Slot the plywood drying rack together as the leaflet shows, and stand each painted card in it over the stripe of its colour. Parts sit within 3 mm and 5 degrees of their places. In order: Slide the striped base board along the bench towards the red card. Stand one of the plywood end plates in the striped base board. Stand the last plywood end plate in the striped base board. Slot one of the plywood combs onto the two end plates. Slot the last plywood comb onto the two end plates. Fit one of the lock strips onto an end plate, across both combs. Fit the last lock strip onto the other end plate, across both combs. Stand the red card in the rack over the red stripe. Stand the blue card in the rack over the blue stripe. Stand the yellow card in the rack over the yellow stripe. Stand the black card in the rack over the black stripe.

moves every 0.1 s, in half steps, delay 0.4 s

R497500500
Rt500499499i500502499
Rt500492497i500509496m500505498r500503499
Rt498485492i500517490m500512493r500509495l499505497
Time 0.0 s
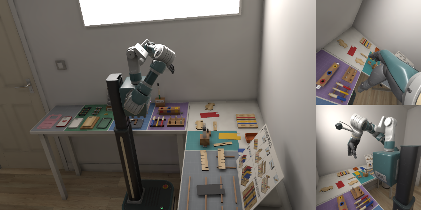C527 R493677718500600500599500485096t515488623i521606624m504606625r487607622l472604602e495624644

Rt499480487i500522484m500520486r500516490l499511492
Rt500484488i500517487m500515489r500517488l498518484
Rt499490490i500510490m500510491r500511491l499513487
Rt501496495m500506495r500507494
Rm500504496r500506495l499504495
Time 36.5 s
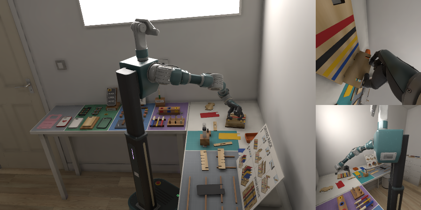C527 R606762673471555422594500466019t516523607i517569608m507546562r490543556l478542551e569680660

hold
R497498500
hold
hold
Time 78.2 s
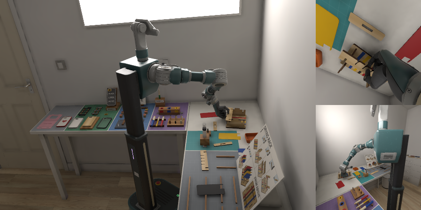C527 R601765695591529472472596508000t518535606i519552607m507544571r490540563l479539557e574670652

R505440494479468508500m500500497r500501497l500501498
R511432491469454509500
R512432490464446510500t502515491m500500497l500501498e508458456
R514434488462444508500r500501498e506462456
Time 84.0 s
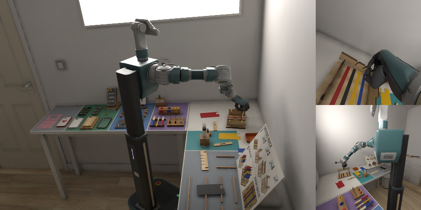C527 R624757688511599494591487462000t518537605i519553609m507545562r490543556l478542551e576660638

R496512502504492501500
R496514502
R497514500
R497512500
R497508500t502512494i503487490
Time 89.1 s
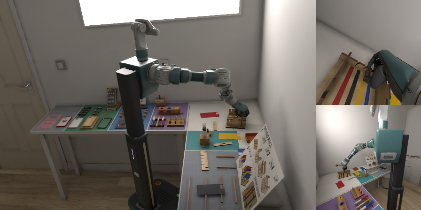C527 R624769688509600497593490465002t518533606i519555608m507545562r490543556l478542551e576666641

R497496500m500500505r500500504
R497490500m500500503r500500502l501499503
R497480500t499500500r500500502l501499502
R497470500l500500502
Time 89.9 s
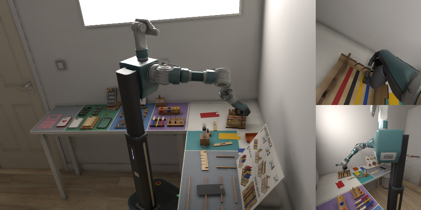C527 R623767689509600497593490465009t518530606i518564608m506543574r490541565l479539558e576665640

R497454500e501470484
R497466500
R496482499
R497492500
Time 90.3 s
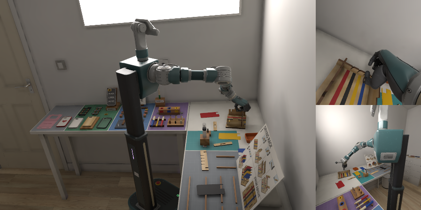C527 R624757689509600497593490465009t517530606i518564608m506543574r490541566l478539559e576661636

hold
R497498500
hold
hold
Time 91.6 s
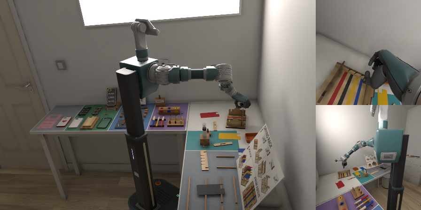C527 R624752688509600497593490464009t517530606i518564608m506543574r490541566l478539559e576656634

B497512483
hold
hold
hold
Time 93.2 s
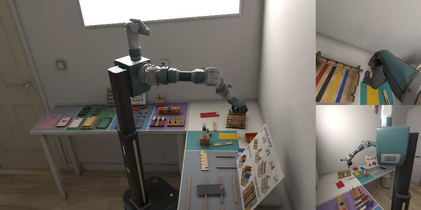C527 R613752671509600496586490450009t517530606i518564608m506543574r490541566l478539559e559656624

R480504462505580466500t500498500i500501500
R482502461505580466500
R482500461505578466500
R480498462507578466500
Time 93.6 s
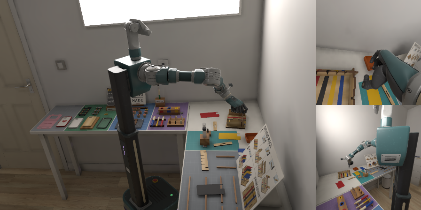C527 R612748666520598493566481428028t516517607i516577607m506543574r490541566l478539559e559657625

R480498462512578467500
R480498462514578467500
R482496461516578466500
R482494461519578465500
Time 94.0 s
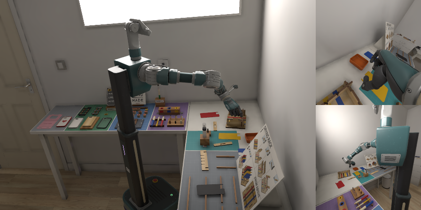C527 R609748658537591480512474404030t516516607i516578608m506543574r490541566l478539559e559664632

R482492461522576465500
R482492461522576465500
R482492461522576465500e493492458
R479494461523576467500
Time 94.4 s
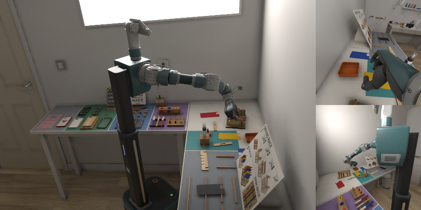C527 R606748649543583466455488412030t516516607i516578607m506543574r490541566l478539559e558668632

R479492461526574467500
R477492460527574468500
R476494458530574468500
R473496458532574469500
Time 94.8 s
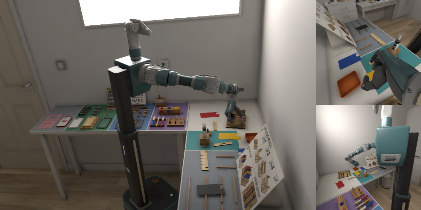C527 R603747641542579455416515448030t516516607i516578607m506543574r490541566l478539559e557668624

R472496460533574468500
R470496459534572469500
R470494459534572469500
R467496456534572472500
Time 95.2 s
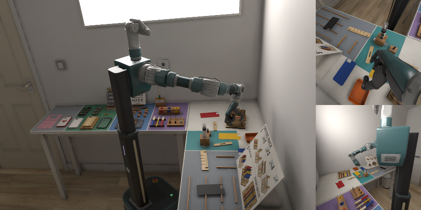C527 R598746632535579449409542502030t516516607i516578607m506543574r490541566l478539559e552665608

R463496457536574473500
R460496457537574475500
R458496458537574475500
R453498456537574478500e412454442
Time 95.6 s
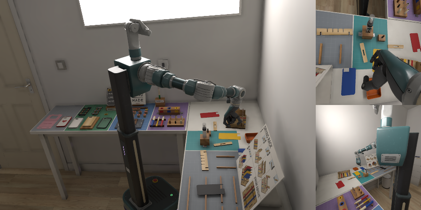C527 R593745624527583452435553555030t516516607i516578607m506543574r490541566l478539559e541660588

R450500456538574480500e408456449
R448504456536576482500e414458460
R446508458533574485500e431462474
R458510472524554489500e454474484
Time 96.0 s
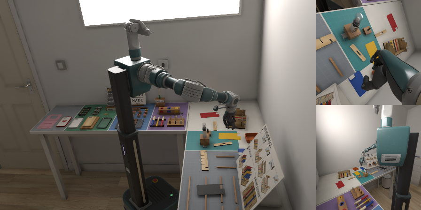C527 R585745615521590462484542589030t516516607i516578607m506543574r490541566l478539559e523650573

R474508487514532494500e479486494
R484508496508520497500e499490501
R486508495507518498500
R483508495506518500500
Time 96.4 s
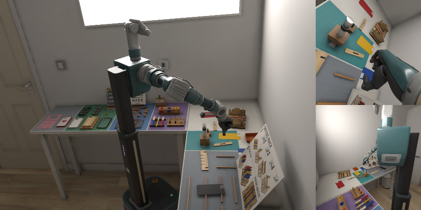C527 R574746606516596475538517591030t516516607i516578607m506543574r490541566l478539559e506641564

R480508498508518500500e529468519
R482508499507518498500e543462527
R483510498507518498500e538472524
R473516491508530500500e525488515
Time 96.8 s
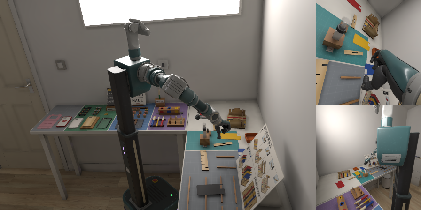C527 R570748603515597480555508583030t516515607i516578607m506543574r490541566l478539559e504637564

R450530478517552499500e517502508
R428546466521572501500e514518502
R420558463521580504500e523532502
R420562463517580508500e527546503
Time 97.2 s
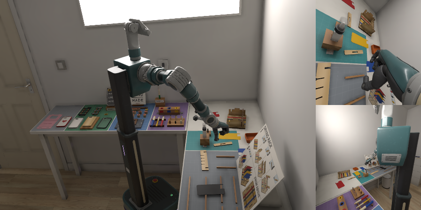C527 R566750602513598484566504575030t516515607i516578607m506543574r490541566l478539559e510630569

R418568464512580511500
R430568473507566510500
R457560484504540507500
R481544494503518503500
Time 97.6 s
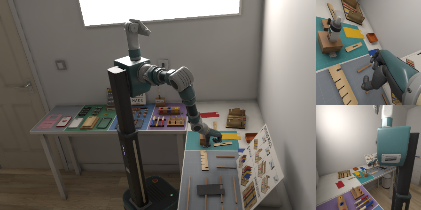C527 R554758596507600493592496539030t516515607i516578607m506543574r490541566l478539559e514632570

R494522500
hold
hold
hold
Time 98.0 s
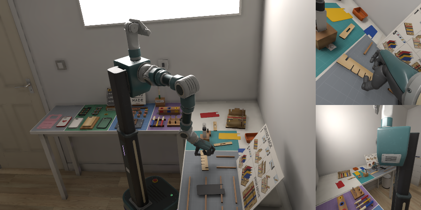C527 R540771590499600499600501495030t516515607i516578607m506543574r490541566l478539559e520644571

hold
hold
hold
hold
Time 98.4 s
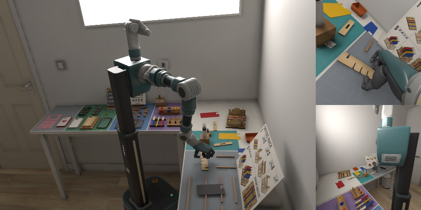C527 R539774590499600499600501493030t516515607i516578607m506543574r490541566l478539559e522647572

hold
R500500503
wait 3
R500510503
R500522503499500501500
R500528503
R500526503
R500518500
R499510501
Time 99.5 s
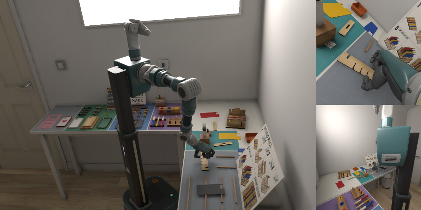C527 R539775590499600499600501493030t516515607i516578607m506543574r490541566l478539559e522647572

hold
hold
Rt501502500i500498501
R499502499t501504500i500495501
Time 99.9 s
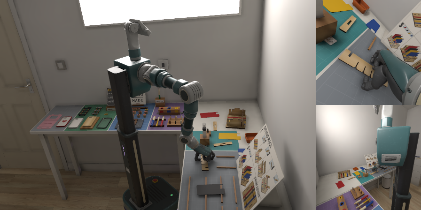C527 R540780590498600499600502493030t516515607i516578607m506543574r490541566l478539559e525652573

hold
Rt501506499i501495500
Ri500495500
hold
Rt499497500i500500501
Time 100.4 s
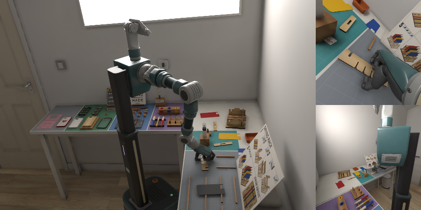C527 R540780590498600499600502493028t516517607i516577607m506543574r490541566l478539559e525652573

Rt499501499i500497499m500500499r500500499l501500499
Rt500507498i501492497m500500497r500500497l501500497
R497500503t501511497i502489496
R499498501m500500497r500500497l501500497
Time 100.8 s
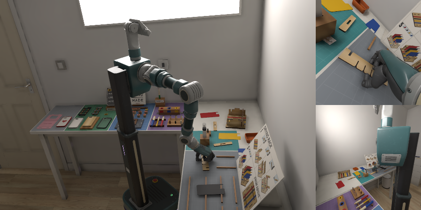C527 R540780590498600499600502493021t517522606i517572607m506543574r490541566l478539559e525652573

R499496501t501512497i502488496m500500497r500500497l501501497
Rm500500497
R499496501t501513496i502487496m500500497r500500497l500500498
Rm500500497r500500497l500500498
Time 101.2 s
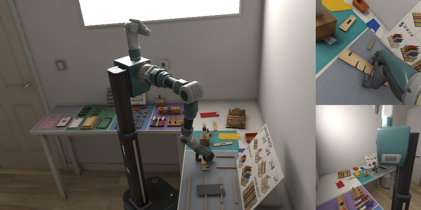C527 R540780590498600499600502493020t516522606i517570606m506543571r490541564l479539557e525652573

R499496501
Rm500500497r500501497l500501498
R500496503
R500496503
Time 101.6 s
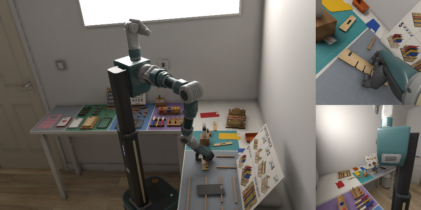C527 R540779590498600499600502493020t517522607i517570607m506544567r490541560l479539554e524652573

R499496501m500501498r500501499l500501499
hold
R499498501
Rm500501500r499501499l500501500
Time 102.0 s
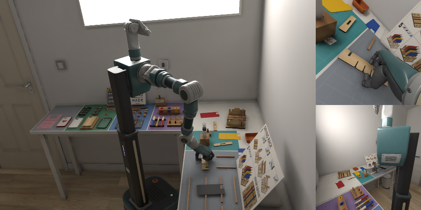C527 R540779590498600499600502493020t517522607i517570608m506544564r490541557l479540552e524651573

hold
R500496503
R503480506
R512462511
R536448529500502500500
R560446548
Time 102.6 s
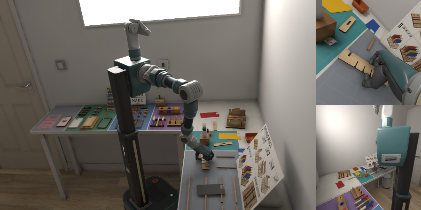C527 R540779590498600499600502493021t517522607i517570608m506545563r490543556l478542551e524651573

R577444561500504500500
R581446562500504500500
R580446564500504500500
R577450567500504500500
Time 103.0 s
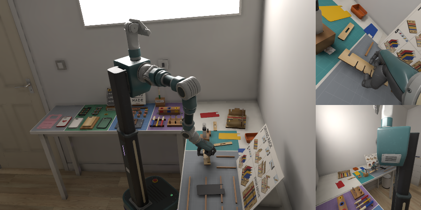C527 R545771593498600499600502492021t517522607i517570608m506545563r489543556l478542551e521645571

R574456570500506500500
R570464574500506500500
R565472580500506500500
R562478586
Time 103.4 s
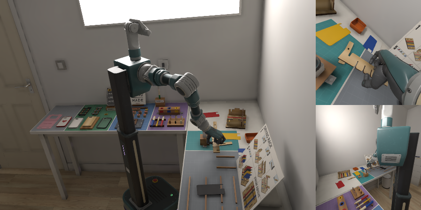C527 R562760606497600498599502489021t517522607i517570608m506545563r489543556l478542551e519640571

R560484591501504499500
R555492596501506499500
R553496599500506500500
R550498602499506499500
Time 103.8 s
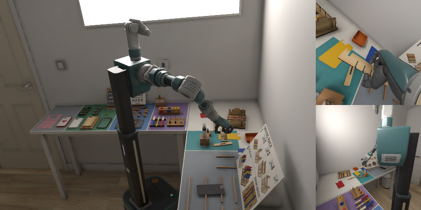C527 R576754621497600498599503485021t517522607i517570608m506545563r489543556l478542551e523645573

R549500600499506499500
R544502602501506499500e549564573
R539504605501506499500
R529508607500506500500
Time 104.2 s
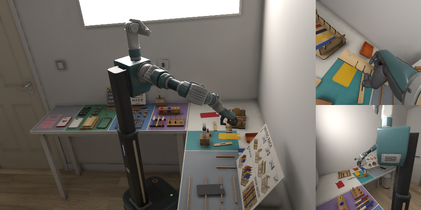C527 R588752641497600499598503481021t517522607i517570608m506545563r489543556l478542551e532659580

R518514607500506500500
R511516609500508497500
R504518610500508497500
R499522606500506500500
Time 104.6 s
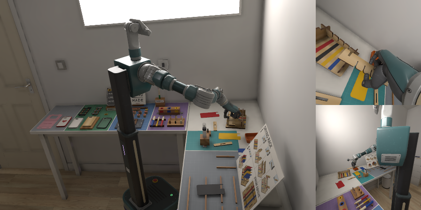C527 R598754663497600499597502477021t517522607i517570608m506545563r489543556l478542551e542673594

R498528581500504500500
R497532550e505520554
R496522519
R496506504501502499500
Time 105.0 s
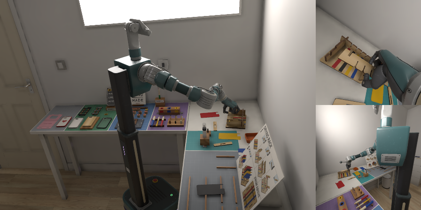C527 R600757685497600499596502472021t517522607i517570608m506545563r489543556l478542551e549685614

R497498500
hold
hold
hold
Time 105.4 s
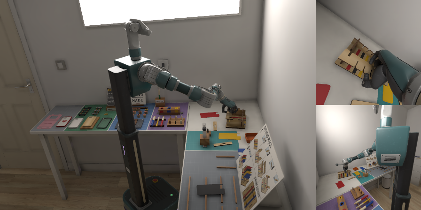C527 R600763694497600499596502471021t517522607i517570608m506545563r489543556l478542551e550690626

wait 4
R496498499
hold
Rt499512496i502487494
hold
hold
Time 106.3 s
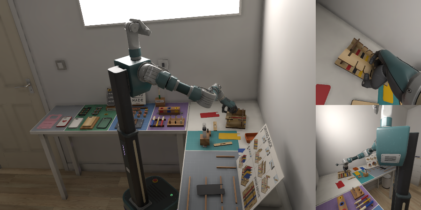C527 R600763694498600499595502470021t517522607i517570608m506545563r489543556l478542551e550690626

R496508499501500499500
R494516497504500496500
R494516497
R496510499
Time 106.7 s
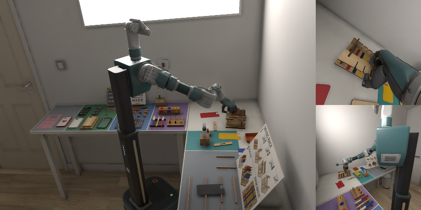C527 R600763694498600499595502470021t516522607i517570608m506545563r489543556l478542551e550690626

R497504500501500499500
hold
hold
hold
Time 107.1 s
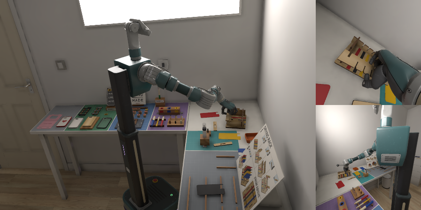C527 R600765693499600501595501470021t516522607i517570608m506545563r489543556l478542551e549691625

hold
Rt501509497i502490496
Rt500503499i500496499
Rt500499500i500501500
Rt500498500
Rt500497500i500502500
Rt500497500i500503500
Rt499495501i499507500m500499502r500499501l500499501
Rm500499505r500498504
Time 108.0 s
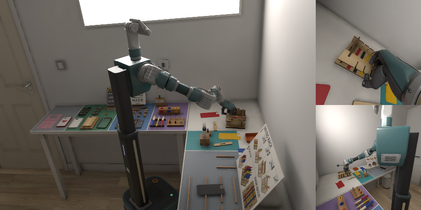C527 R600766693500600501595501470022t516522607i517571608m506545563r489543556l478542551e549691625

Rt500497500m500500506r500499504l501498505
Rm500500506r500499507l501499503
R496496502m500500506l501499506
R494484503500500497500m500499505r500499505
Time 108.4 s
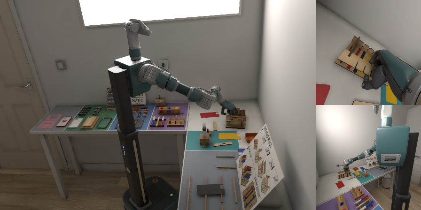C527 R600766693500600501595501470029t515517607i516576608m506545564r490542557l478542551e549691625

R489470503497500492500r500500502l500499504
R473468505488500472500r500500501
R457476511481500452500
R451490514478500441500
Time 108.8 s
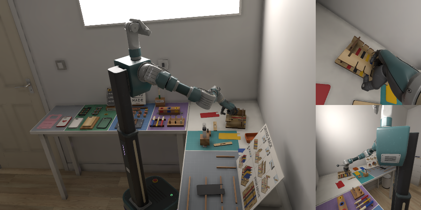C527 R600766694500600501595501470031t516515607i516579608m506544572r490540564l479540557e549691625

R458502513478502438500l501500500e487538549
R466514510477502437500
R478518506478500436500
R490526502477500437500
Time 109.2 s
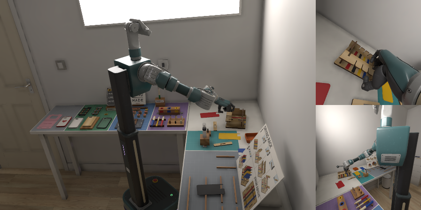C527 R595760695523597493593476471031t516515607i516579608m506544574r490540566l478539559e549693626

R506528497478500441500
R510522495484500452500
R508514497489500468500
R503508497494500483500
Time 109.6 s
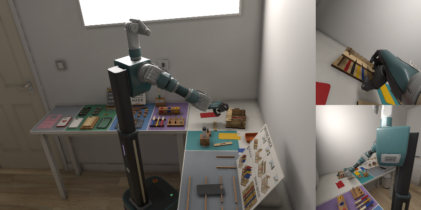C527 R591762696562576480573435478031t516515607i516579608m506544574r490540566l479539559e545701637

hold
hold
R499498501
hold
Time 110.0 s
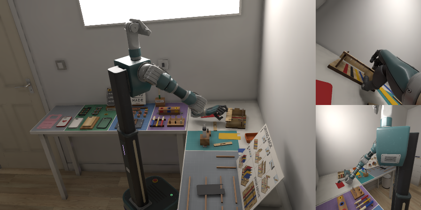C527 R594765696581552473550414487031t516515607i516579608m506544574r490540566l479539559e539709647

hold
hold
R501498499t500503500i500497500
R506496497501500499500t501509499i501492500
R515496495503498497500t501512499i501489500
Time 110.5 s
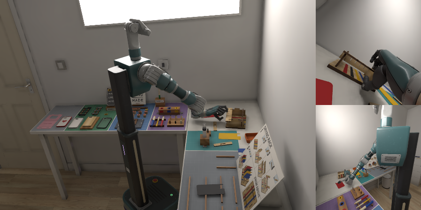C527 R594765695582551473549414487031t516515607i516579608m506544574r490540566l479539559e538710648

R520496494503496497500t501508500i500495500e508490497
R518496495501496499500t500501499i500498499
R513496495t500495500i500498500
Rt500498500i500496500
Rt501502500
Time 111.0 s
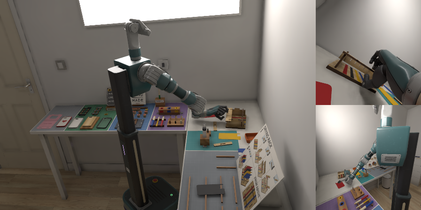C527 R596765695582550474549414486020t516523607i517571608m506544574r490540566l479539559e538710647

Ri500498500
Rt501505500
Rt500503499i501496498m500500499r500500499l500500499
R500498500t500503500i501495500m500500501r500500501l500500501
